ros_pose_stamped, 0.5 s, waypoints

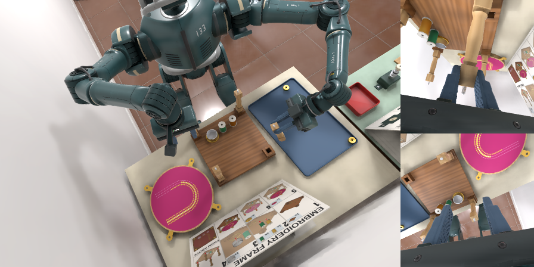R 489 -93 347, 0 0 -100, 0 -100 0, 48. L 489 200 186, -5 -75 -66, 100 -7 0, 23. Base. Camera 785 -4 982, -42 -6 -91, 27 95 -18
right_pose: {position: {x: 0.4887, y: -0.0930, z: 0.3472}, orientation: {x: -1.000, y: -0.001, z: 0.001, w: 0.001}}
right_gripper: {position: 0.0484}
left_pose: {position: {x: 0.4891, y: 0.2003, z: 0.1864}, orientation: {x: 0.666, y: 0.621, z: -0.301, w: 0.284}}
left_gripper: {position: 0.0229}
base: {forward: 0.0000, left: 0.0000, turn_left: 0.000}

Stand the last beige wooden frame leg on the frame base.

right_pose: {position: {x: 0.4884, y: -0.0932, z: 0.3473}, orientation: {x: -1.000, y: 0.000, z: 0.000, w: 0.000}}
left_pose: {position: {x: 0.5161, y: 0.1739, z: 0.2063}, orientation: {x: 0.532, y: 0.651, z: -0.340, w: 0.421}}
left_gripper: {position: 0.0019}
